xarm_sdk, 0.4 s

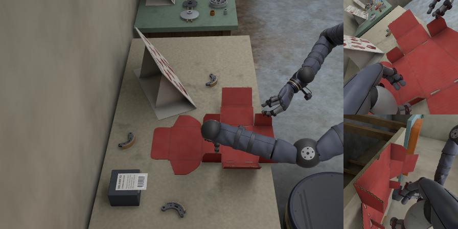R 434 -102 102, 88 -1 -47, 3 100 4, 35, tips 15 22 125, 23 72 126, 6 72 125, -10 40 66, -22 39 60. L 642 116 110, -5 0 -100, -5 100 0, 35, tips 15 -22 124, 24 -72 125, 6 -72 125, -10 -40 66, -21 -39 60. Base. Camera 666 1131 1251, 10 -72 -69, -100 -7 -7
right.set_servo_cartesian([433.7, -102.1, 102.1, 174.8, 62.1, 173.6])
right.set_gripper_position(307)
right.move_thumb(15.3, 22.2, 124.6)
right.move_index(23.4, 71.5, 125.9)
right.move_middle(6.1, 72.2, 125.3)
right.move_ring(-9.9, 40.1, 66.0)
right.move_little(-21.5, 39.0, 59.7)
left.set_servo_cartesian([642.1, 115.5, 109.9, 179.9, -3.1, -177.2])
left.set_gripper_position(313)
left.move_thumb(14.9, -21.5, 124.1)
left.move_index(23.8, -72.1, 125.1)
left.move_middle(6.2, -71.7, 125.1)
left.move_ring(-9.9, -40.2, 66.2)
left.move_little(-21.3, -39.2, 60.0)
base.move(0.0, 0.0, 0.0)

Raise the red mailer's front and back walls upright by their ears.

right.set_servo_cartesian([430.3, -105.0, 100.6, 175.7, 63.6, 175.3])
right.set_gripper_position(311)
right.move_thumb(15.4, 21.8, 124.6)
right.move_index(23.4, 71.8, 125.9)
right.move_middle(6.1, 72.4, 125.3)
right.move_ring(-9.9, 40.2, 65.3)
right.move_little(-20.7, 38.7, 59.2)
left.set_servo_cartesian([645.8, 116.0, 106.5, 180.0, -3.3, -178.1])
left.set_gripper_position(318)
left.move_thumb(15.0, -21.2, 124.2)
left.move_index(23.8, -72.3, 125.1)
left.move_middle(6.1, -71.9, 125.1)
left.move_ring(-9.6, -40.2, 66.0)
left.move_little(-21.1, -38.7, 59.8)
